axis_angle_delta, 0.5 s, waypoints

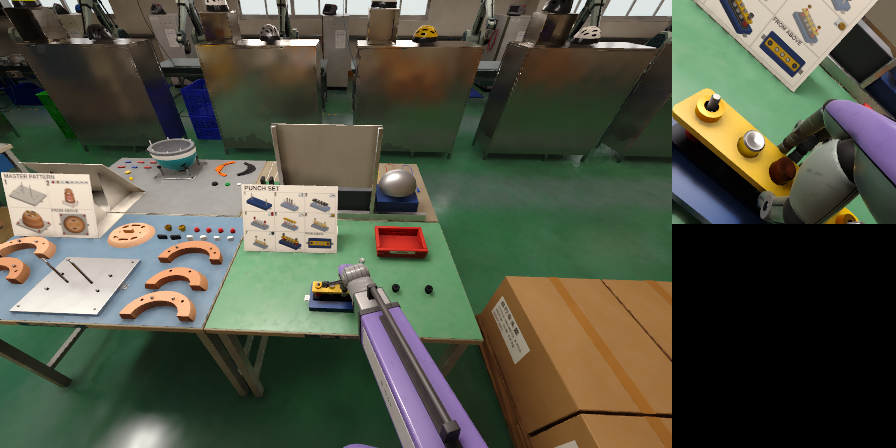R 619 262 82, -1 4 -100, 97 24 0, 39, tips 15 18 121, 20 73 123, 4 72 122, -12 70 120, -27 68 107. Base. Camera 40 187 894, 74 13 -66, 17 -98 0

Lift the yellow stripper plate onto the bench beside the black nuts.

position: 0.0 0.0 3.6; rotation: -0.54 0.19 -0.82 0.1; gripper: 2.4; thumb: 0.1 2.3 -0.6; index: 0.0 -1.6 -0.3; middle: 0.0 -0.7 -0.2; ring: 0.0 -0.5 -0.1; little: 0.0 0.0 0.0
base: 0.0 0.0 0.0
